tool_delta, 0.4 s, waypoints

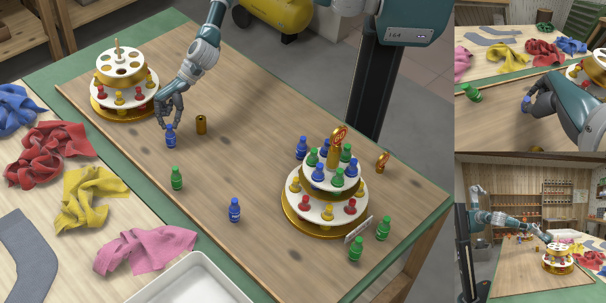R -169 1102 1113, 2 86 -50, -100 0 -5, 5, tips 15 32 124, 16 60 126, 6 44 72, -10 40 64, -21 39 58. Base. Camera 1193, 0 74 67, 100 0 0

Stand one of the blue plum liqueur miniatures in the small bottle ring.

R502502484500500500495t500507498i501493498m500500495r500500497l500501496 B500500500
